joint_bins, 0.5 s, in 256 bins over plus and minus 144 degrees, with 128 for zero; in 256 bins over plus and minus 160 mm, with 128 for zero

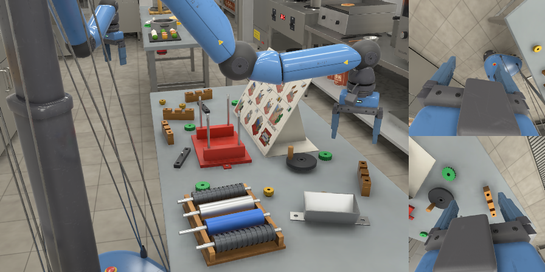R joints 46 30 67 0 -97 -65, 446 -600 111, 0 0 -100, 32 -95 0, 94. L joints 33 19 93 0 -112 -33, 468 467 161, 0 0 -100, 0 -100 0, 94. Torso joints 787. Base. Camera -579 -974 600, 67 61 -42, 66 -75 -4

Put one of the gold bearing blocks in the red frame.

132 129 125 128 130 120 123 122 127 128 128 129 131 135 128 128 128 128
